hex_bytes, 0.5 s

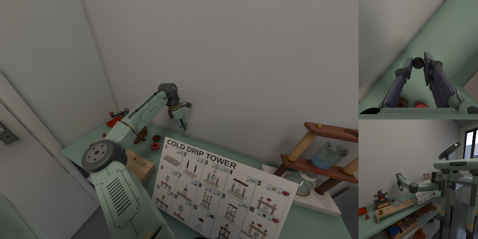R 27 442 554, 33 94 8, 24 0 -97, 23. Base. Camera 1346, 0 57 82, 100 0 0

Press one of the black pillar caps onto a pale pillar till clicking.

C85B5260077B7FD97CE9B800800800
